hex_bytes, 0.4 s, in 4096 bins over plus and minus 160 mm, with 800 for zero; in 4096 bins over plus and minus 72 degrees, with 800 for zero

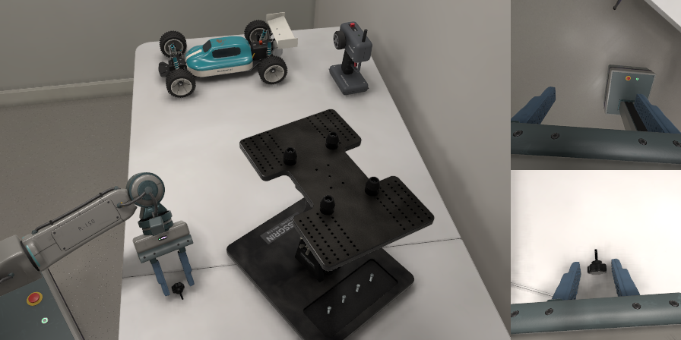R -173 931 551, 29 73 -62, -90 0 -43, 42. L -690 505 1223, 0 100 0, 58 0 -81, 110. Camera 1691, -1 73 68, 100 1 0

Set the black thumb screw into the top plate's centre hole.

7D97FD8048028C58069D68007FB802800800800000
